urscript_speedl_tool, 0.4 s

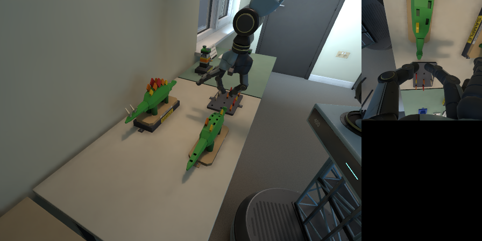R 208 388 712, -4 99 13, -88 -10 46, 12, tips 0 -19 175, 30 123 158, 0 17 178, -30 122 159. Base. Camera 569, 2 61 79, 100 -2 0

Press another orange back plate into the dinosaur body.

speedl(in_tool([-0.189, -0.025, 0.122, 0.04, -0.11, -0.03]), a=5)
rq_move(233)
set_thumb([0.000, 0.000, 0.000])
set_index([0.000, 0.005, -0.003])
set_middle([0.000, 0.000, 0.000])
set_ring([0.000, 0.002, -0.004])
set_base([0.000, 0.000, 0.000])
